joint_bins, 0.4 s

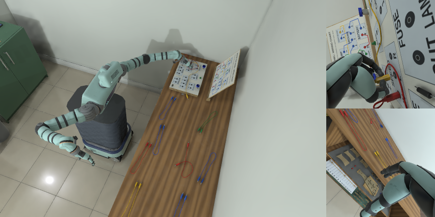R joints -62 56 99 122 132 -88 15, 244 -551 192, -1 -15 -99, 100 -1 -1, 81, tips 13 -10 103, 18 89 104, 3 90 105. L joints 46 72 -4 50 98 -48 -72, 654 680 54, 46 58 -67, -81 59 -5, 2, tips 13 -28 91, 16 -46 93, 5 -38 52. Torso joints 119. Base. Camera 797 -927 1615, -13 55 -83, 95 31 6

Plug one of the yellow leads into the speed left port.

128 128 128 128 128 128 128 255 128 128 128 128 128 128 128 128 128 123 132 121 134 132 135 132 0 130 121 122 130 134 123 128 128 129 128 128 128 128
